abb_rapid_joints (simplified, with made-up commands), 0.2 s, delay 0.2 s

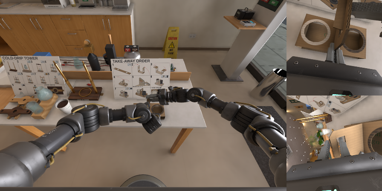R joints 51 28 -71 74 -31 19 -52, 603 -35 138, 20 91 -37, 1 -38 -92, 27. L joints 53 1 -90 83 -50 -79 -40, 537 -38 59, 70 1 -72, 1 -100 -1, 3. Torso joints 842. Base. Head 0 50. Camera 127 0 733, 64 0 -77, 0 -100 0
T_ROB_R: MoveAbsJ [51.2,28.1,-70.6,73.6,-30.6,18.9,-52.4], v10, fine, tool0;
T_ROB_R: g_MoveTo 27.2;
T_ROB_L: MoveAbsJ [52.8,0.8,-90.0,82.8,-50.2,-78.8,-40.5], v10, fine, tool0;
T_ROB_L: g_MoveTo 2.9;
Set_torso [841.6];
Set_base [0.0,0.0,0.0];
Set_head [0.0,49.9];

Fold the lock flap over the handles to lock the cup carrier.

T_ROB_R: MoveAbsJ [51.3,30.6,-70.0,74.9,-31.2,20.5,-52.1], v150, fine, tool0;
T_ROB_L: MoveAbsJ [53.1,1.0,-90.4,83.1,-49.6,-78.2,-40.3], v10, fine, tool0;
T_ROB_L: g_MoveTo 0.1;
Set_base [0.1,0.0,0.0];
Set_head [0.2,49.9];
